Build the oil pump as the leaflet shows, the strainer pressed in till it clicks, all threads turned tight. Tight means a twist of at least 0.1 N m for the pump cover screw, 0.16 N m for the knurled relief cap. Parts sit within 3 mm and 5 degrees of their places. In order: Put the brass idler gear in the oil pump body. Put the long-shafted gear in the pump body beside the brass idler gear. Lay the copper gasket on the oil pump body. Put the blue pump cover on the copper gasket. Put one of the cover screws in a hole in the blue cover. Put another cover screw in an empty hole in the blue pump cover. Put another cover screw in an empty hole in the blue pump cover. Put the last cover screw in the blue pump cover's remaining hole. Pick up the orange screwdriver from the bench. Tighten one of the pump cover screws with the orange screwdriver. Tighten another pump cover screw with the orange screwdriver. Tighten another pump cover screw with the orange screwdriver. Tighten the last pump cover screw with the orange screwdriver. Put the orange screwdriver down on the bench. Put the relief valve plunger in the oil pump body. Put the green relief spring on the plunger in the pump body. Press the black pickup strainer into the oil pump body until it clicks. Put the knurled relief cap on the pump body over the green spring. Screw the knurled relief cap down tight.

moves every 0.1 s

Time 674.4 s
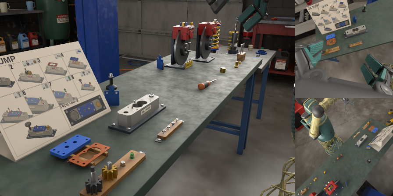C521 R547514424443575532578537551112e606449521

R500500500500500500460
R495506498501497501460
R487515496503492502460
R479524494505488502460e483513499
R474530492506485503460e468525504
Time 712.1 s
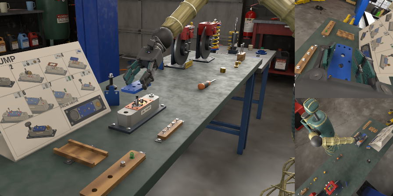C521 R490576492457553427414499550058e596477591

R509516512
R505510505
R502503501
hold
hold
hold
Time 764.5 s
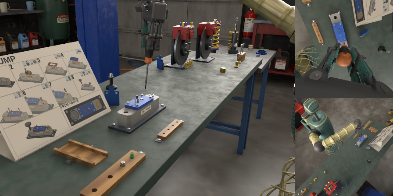C521 R502546510489599497454498589031e591491598

R485503495503484495500
R486503495502484495500
R489501495502487496500
R492501497502487497500
R496500498501473499500
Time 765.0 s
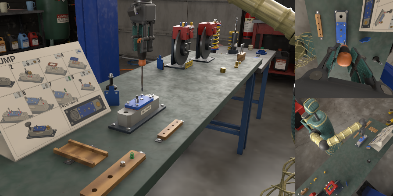C521 R495547508499600500431500573031e583495590

R499500499501456500500
R500500500500448500500e492520505
R500500500500446500500
R500501500500446500500
R501500499500446500500
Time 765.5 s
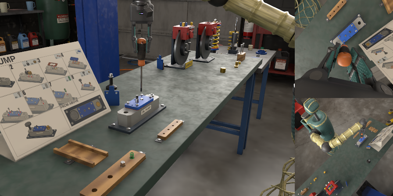C521 R494547508500600500401500487031e579504592

R501500499500447500500
R500500499501448500500
R500500499500448500500
R500500499500448500500
R500499500500448500500
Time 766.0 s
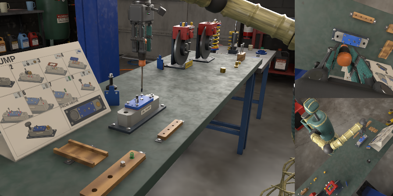C521 R494547507500600500456500410031e576511593

R500500500500448500500
R500500499500449500500e495514501
R500500500500449500500
R500500500500462500500
R501499500500482500500
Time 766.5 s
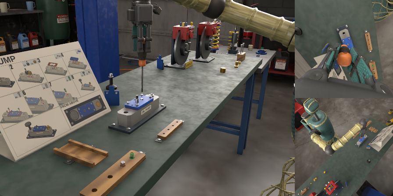C521 R494547508500600500541500409031e574517594

hold
hold
hold
R499502500
R499504501501500501500
R498505502
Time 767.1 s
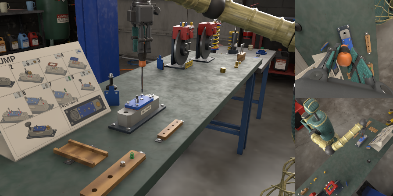C521 R494548508500600501545501411031e574518594

R499504502
R500505501
R500505500
R500504500
R500505499500504500500
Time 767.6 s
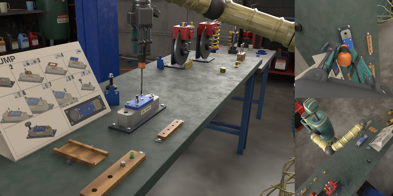C521 R494550508499600501545501411031e574518594

R500505500500522500500
R500505500500541500500
R500505500500551500500e502495500
R500504500501554500500
R500504499501554500500
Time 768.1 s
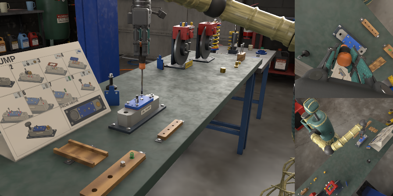C521 R494550508500600500476500403031e575515594

R500504499501554501500
R500504499501554501500
R500504500500554500500
R499504499500554500500
R499504499500554501500
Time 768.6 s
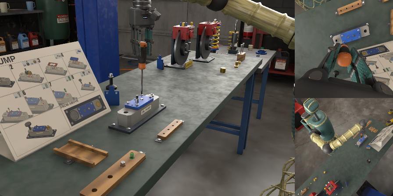C521 R495551508500600500406500467031e578508593

R499504499501554501500e504488497
R499503499501554501500
R498503500500554501500
R498503500500553501500
R498503500501553501500
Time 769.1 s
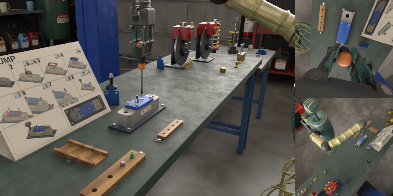C521 R494551507500600500415500552031e580500591

R499503500501554501500
R499503500501554501500
R499503501501554501500
R498503501501554500500
R498503501501554500500e505484491
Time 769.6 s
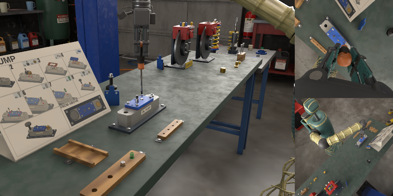C521 R494551507500600500506500600031e584491588

R499503500501554500500
R499503501501554501500
R499502500501554501500
R499502500501550500500
R499500500500532500500
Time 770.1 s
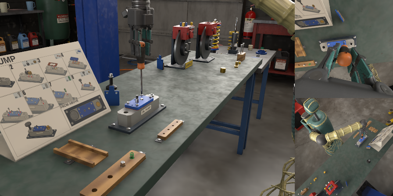C521 R494551508500600501581500558031e587481582

R499497500500512501500
R500496500
R500496500500496501500
R500498500500478500500
R500500499500459500500
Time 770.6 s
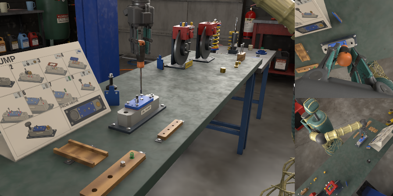C521 R493550508499600501584500553031e588480582

R501501499500449499500
R501500499501447500500
R501499499501447500500
R501500499500447500500
R501501499500447499500
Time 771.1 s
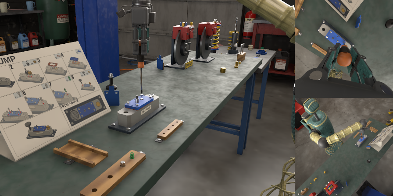C521 R494550507499600501513499599031e584490587

R501501499501447499500
R501500499501447500500
R501500500500447500500
R501500501500447499500
R501500501500447499500
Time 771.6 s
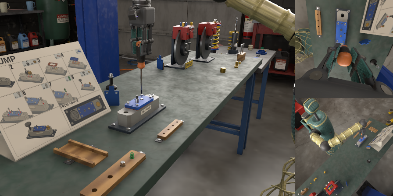C521 R494550507499600501425499566031e580500591

R501500499500447500500e494519506
R501500500500446500500
R501500501501446500500
R500500500501447500500
R500500500500447499500
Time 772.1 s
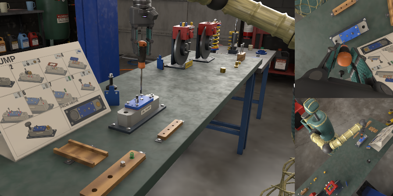C521 R494550508499600501407499463031e578508594

R500500500500447499500
R499500501500447500500
R500500500501447500500
R500500500501447500500e495514501
R499500499500447500500
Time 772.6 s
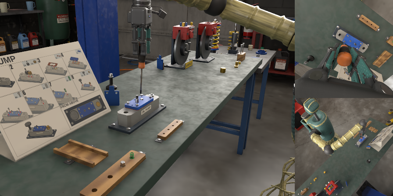C521 R494550508499600501479501402031e575515594

R499500500500447499500
R499499500500451500500
R500500499500469500500
R501500499500488500500
hold
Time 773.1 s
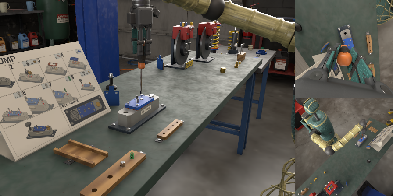C521 R494550508500600500545500411031e574519594

R500499500
hold
R501499501
R503499501
R502501500
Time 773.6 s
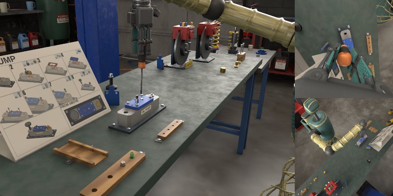C521 R494550509499600500545501411031e574519595

R501504500
R500505500
R500503500501504500500
R500503500501522500500
R500503499501542500500e502495500
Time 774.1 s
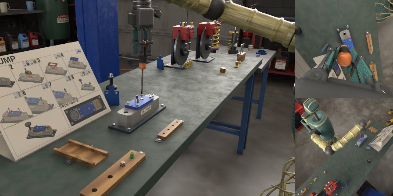C521 R495551508500600500533500406031e574519595

R500503500500552500500
R500502500501553500500
R500502499501553501500
R499502499501553501500
R499502500501554500500
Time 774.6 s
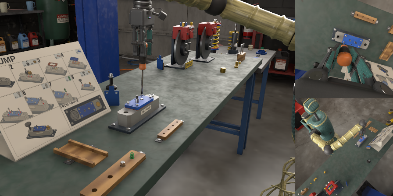C521 R495551508499600500441500419031e576513595

R499502500500554500500e503490498
R499502500501554500500
R499502500501554500500
R499502499501553500500
R499502500501553501500
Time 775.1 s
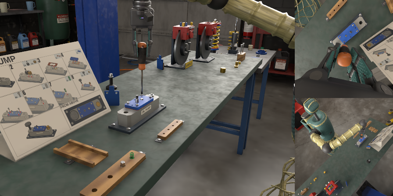C521 R495551508500600500400500496031e578506593

R498502500501554501500
R498502501501554501500
R498502501501553501500e505486496
R498502501501553501500
R498502501501553501500
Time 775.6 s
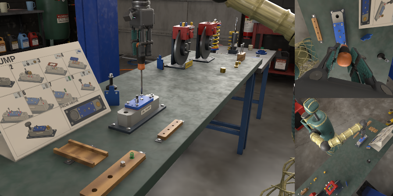C521 R494551508501600499450501587031e581498591

R499502501502554501500
R499501501502554501500
R499501502502553501500
R499501502502553501500
R500501502502553501500
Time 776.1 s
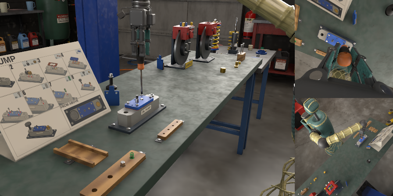C521 R494551508500600499545501589031e585488587

R500501501501553500500
R500500501501549500500
R500498501501531500500
R500496500501512500500e501496497
R500495500
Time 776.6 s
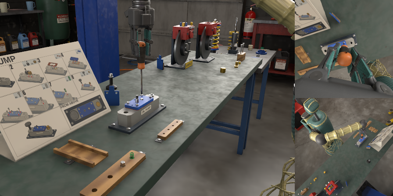C521 R494551508499600501591500541031e588480582

R500496500500496500500
R500497499500477500500
R500499499500458500500
R499501499501449500500
R500501499501447500500
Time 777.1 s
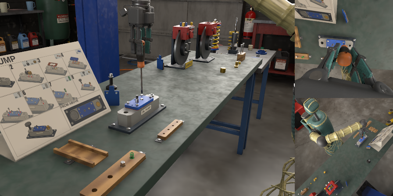C521 R494550508499600501566500575031e586486586

R501500498500447499500
R501500498500447499500
R500500499500447500500
R501500498500447500500
R502500499500447500500
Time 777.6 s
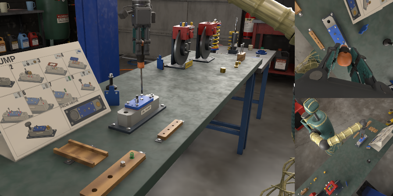C521 R494550508499600501474499597031e582495590

R501500499501447500500
R501500500501447499500
R501500499500447499500e493520505
R501500500500447500500
R501500500500447500500
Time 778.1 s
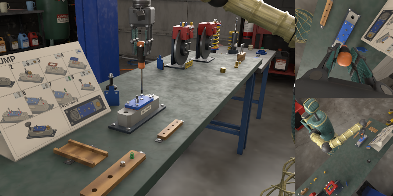C521 R494550508499600501402499522031e579505593

R502500499501447500500
R501500499501447500500
R501500501500447499500
R500499501500447499500
R500500501500447500500
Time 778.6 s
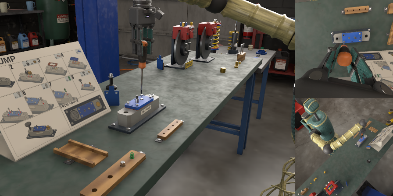C521 R495550508499600500428500431031e577512594

R500500500501447500500e495515501
R500500500501447500500
R500501500500447499500
R500499500500447499500
R500500501500450500500
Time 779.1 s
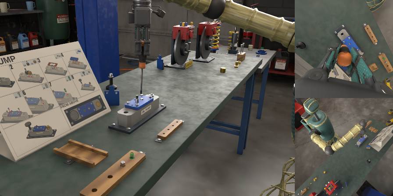C521 R495550509500600501518501402031e574518595

R500500500500468500500
hold
hold
hold
hold
R501500500
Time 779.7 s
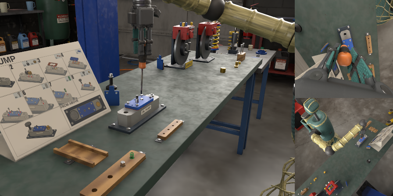C521 R495550509500600501544501410031e574520595

R501502500
R501504500
R500504500
R500503500500503501500
R500502500500521501500
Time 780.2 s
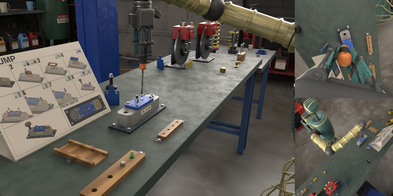C521 R495551509500600500540500408031e574520595

R500502500500542500500e501496500
R500502499501552500500
R500502499501554500500
R499502499501554501500
R499502500501554501500
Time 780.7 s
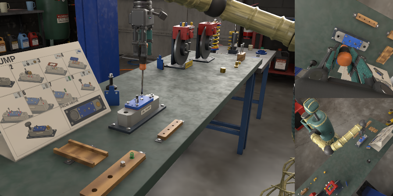C521 R495551508500600500458499409031e576516595

R499502500501554500500
R499502500501554500500e503488497
R499502500501554500500
R499502500501554500500
R498502501501553500500
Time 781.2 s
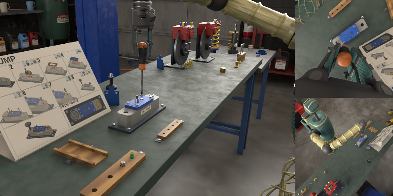C521 R495551508499600500400499496031e578508594

R498502501501554500500
R498502501501554500500e504487496
R499502500501554501500
R499502501501554501500
R499502501501554501500
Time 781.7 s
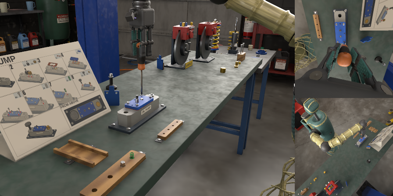C521 R494551508500600499442501581031e580501592

R499502502501554501500
R499502502502553501500
R499502502502553501500e506482492
R499502502502554500500
R499502502502554500500
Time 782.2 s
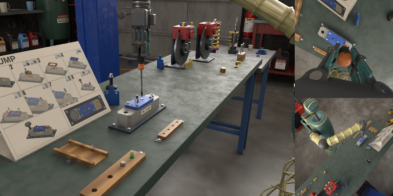C521 R494551508500600498526502597031e584492589

R500501502502554500500
R501501502502554500500
R501501502502550499500
R500498501502531499500
R500496500502511499500
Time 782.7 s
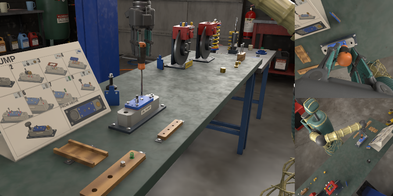C521 R494551509499600500591501542031e588482584

R500495500
R501495500501496500500
R500498499500478500500
R499500499500458500500
R499500500500449500500e490523513
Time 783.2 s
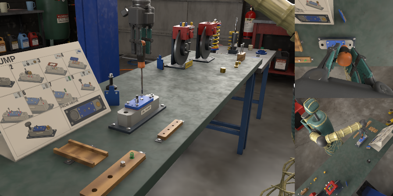C521 R494550509499600501567500575031e587485585

R500500499500447500500
R501500498500447499500
R500500498501447499500
R500500499501447500500
R501500499500447500500
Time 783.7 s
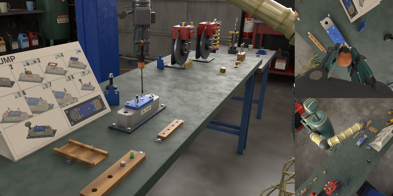C521 R494550508499600501474499597031e582495590

R501500499500447500500
R501500499500447499500
R501500498500446499500
R501501499500447500500
R501500499500447500500
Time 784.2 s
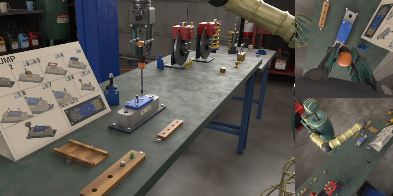C521 R494550508499600500405499532031e579504593

R501500499501447500500e494517503
R501500499501447500500
R501500500500447499500
R501499500500447499500
R501500500500447500500
